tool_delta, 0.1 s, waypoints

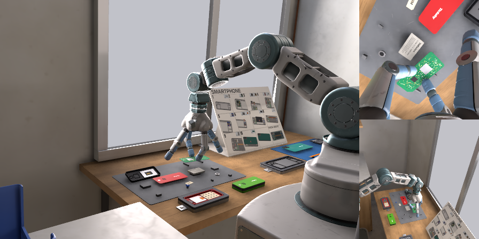R 75 355 1080, 0 100 0, -51 0 86, 22, tips 0 -20 157, 112 0 148, 0 21 157, -112 0 148. Camera 1162, 1 21 98, 100 -5 0

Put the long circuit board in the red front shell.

R540424493500500502485t500503499i503500498m500495498r503500502
